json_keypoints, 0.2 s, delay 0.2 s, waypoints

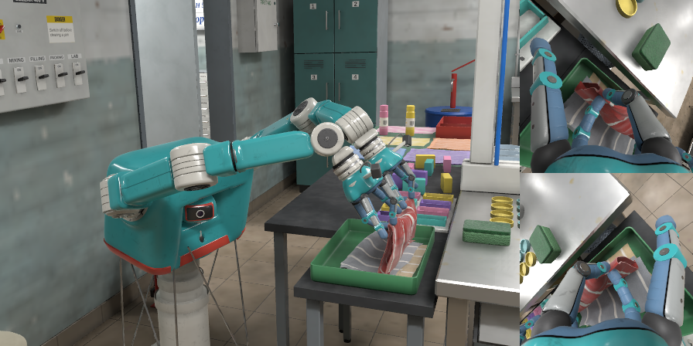R 758 -139 130, 62 14 -77, -76 -17 -63, 0, tips 0 -2 121, 79 0 120, 0 11 121, -79 0 120. L 717 64 129, 62 14 -78, 76 15 63, 1, tips 0 2 122, 85 0 117, 0 -12 121, -79 0 121. Base. Camera 1191 -1172 509, -58 78 -24, 81 59 -3
{"right": {"points": [683.5, -155.9, 223.4, 765.2, -137.2, 136.9, 750.0, -140.6, 124.1], "thumb": [0.0, -2.2, 120.8], "index": [79.4, 0.0, 120.4], "middle": [0.0, 11.3, 120.8], "ring": [-79.4, 0.0, 120.2]}, "left": {"points": [642.8, 48.2, 221.7, 724.6, 66.0, 135.0, 708.9, 62.9, 122.0], "thumb": [0.0, 2.4, 121.6], "index": [85.2, 0.0, 117.4], "middle": [0.0, -11.6, 120.9], "ring": [-78.6, 0.0, 120.6]}, "base": [0.0, 0.0, 0.000]}

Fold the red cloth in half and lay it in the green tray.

{"right": {"points": [672.1, -158.1, 216.0, 752.2, -139.9, 128.0, 736.9, -143.3, 115.6], "thumb": [0.0, -0.3, 119.7], "index": [80.0, 0.0, 119.6], "middle": [0.0, 8.6, 119.7], "ring": [-79.4, 0.0, 120.4]}, "left": {"points": [632.8, 46.7, 213.0, 714.3, 64.5, 126.2, 699.1, 61.5, 113.6], "thumb": [0.0, 0.2, 120.1], "index": [86.8, 0.0, 115.9], "middle": [0.0, -7.7, 119.0], "ring": [-79.1, 0.0, 120.1]}, "base": [0.0, -0.1, 0.001]}
